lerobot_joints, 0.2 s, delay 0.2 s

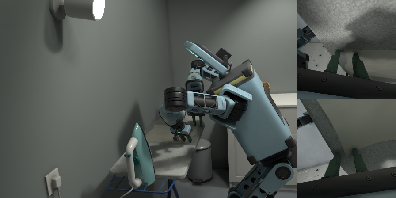R joints 143 36 -120 141 -86 78 14, 316 -188 893, 0 -21 -98, 100 -9 2, 30. L joints -33 137 45 132 124 -31 125, 336 95 895, -19 -56 -81, 94 -34 1, 30. Torso joints 387. Camera -11 1803 1552, 30 -93 -22, -95 -29 -9
{"right_j1.pos": 142.6, "right_j2.pos": 36.2, "right_j3.pos": -119.6, "right_j4.pos": 140.6, "right_j5.pos": -86.4, "right_j6.pos": 77.7, "right_j7.pos": 13.6, "right_grip.pos": 27, "left_j1.pos": -33.2, "left_j2.pos": 136.7, "left_j3.pos": 45.4, "left_j4.pos": 131.5, "left_j5.pos": 124.3, "left_j6.pos": -30.7, "left_j7.pos": 125.2, "left_grip.pos": 27, "t1.pos": 387.2}

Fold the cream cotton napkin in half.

{"right_j1.pos": 142.3, "right_j2.pos": 36.0, "right_j3.pos": -119.7, "right_j4.pos": 140.1, "right_j5.pos": -85.9, "right_j6.pos": 77.7, "right_j7.pos": 13.1, "right_grip.pos": 21, "left_j1.pos": -33.4, "left_j2.pos": 137.3, "left_j3.pos": 45.4, "left_j4.pos": 131.1, "left_j5.pos": 124.7, "left_j6.pos": -31.4, "left_j7.pos": 125.4, "left_grip.pos": 21, "t1.pos": 386.6}
